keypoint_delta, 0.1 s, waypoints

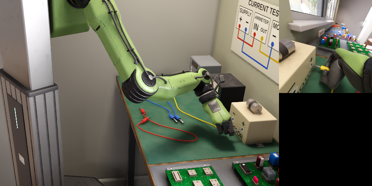R 348 637 1022, 42 91 3, 17 -4 -98, 2, tips 18 34 105, 18 58 107, 6 45 63, -10 43 56. Base. Camera 670, 2 43 90, 100 -4 0

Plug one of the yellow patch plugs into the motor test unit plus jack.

R512500502501500496499500504t500504497i501495497m500499501r500500500 B500500499
